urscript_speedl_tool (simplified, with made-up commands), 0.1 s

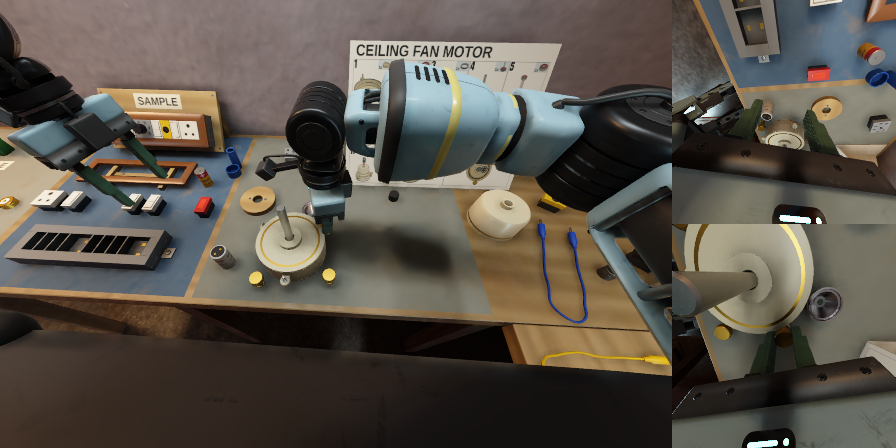R -21 363 257, 0 100 0, -21 0 98, 23. L -326 273 267, 23 97 -10, 38 0 92, 58. Base. Camera 1249, 0 82 57, 100 0 0

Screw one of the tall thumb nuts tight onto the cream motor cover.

right: speedl(in_tool([-0.004, 0.000, -0.005, 0.00, 0.00, -0.08]), a=5)
right: rq_move(254)
left: speedl(in_tool([0.000, 0.000, 0.000, 0.00, 0.00, 0.00]), a=5)
left: rq_move(120)
set_base([0.000, 0.000, 0.00])
